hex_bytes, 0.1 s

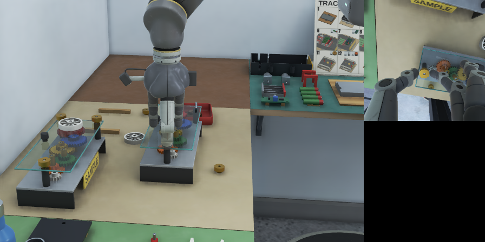R -31 488 1124, 0 100 0, -5 0 100, 26, tips 0 -26 175, 30 95 176, 0 23 178, -30 94 176. Base. Camera 603, 0 37 93, 100 -1 0

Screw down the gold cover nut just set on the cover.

8048017FF7FF801525D188008008008008337E68008008008008407E6800800800
